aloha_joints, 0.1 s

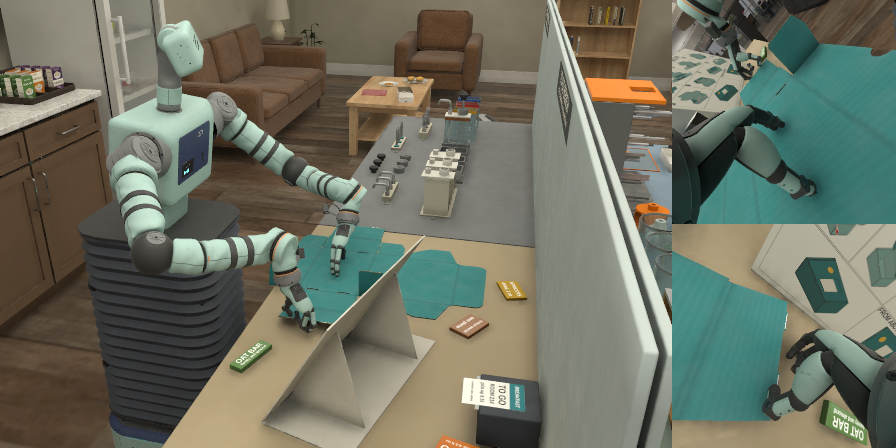R joints 47 63 -52 104 78 -93 109, 480 -291 12, -27 16 -95, 82 -47 -32, 28, tips 13 11 91, 13 68 92, 5 36 62. L joints 51 24 -38 78 97 -85 -26, 503 26 12, 1 -1 -100, 0 100 -1, 81, tips 13 9 102, 18 -86 105, 3 -94 104. Torso joints 228. Base. Camera 909 -1549 878, -23 88 -41, 97 25 -1
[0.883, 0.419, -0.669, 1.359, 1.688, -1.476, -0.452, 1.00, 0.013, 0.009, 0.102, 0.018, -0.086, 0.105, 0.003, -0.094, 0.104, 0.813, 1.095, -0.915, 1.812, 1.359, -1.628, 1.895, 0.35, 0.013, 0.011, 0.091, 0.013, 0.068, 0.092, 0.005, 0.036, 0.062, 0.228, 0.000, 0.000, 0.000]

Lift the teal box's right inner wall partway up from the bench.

[0.874, 0.412, -0.673, 1.326, 1.677, -1.471, -0.477, 0.87, 0.013, 0.005, 0.103, 0.018, -0.081, 0.106, 0.004, -0.069, 0.107, 0.815, 1.071, -0.925, 1.797, 1.338, -1.630, 1.903, 0.35, 0.013, 0.011, 0.091, 0.013, 0.067, 0.092, 0.005, 0.036, 0.062, 0.227, 0.000, 0.000, 0.000]
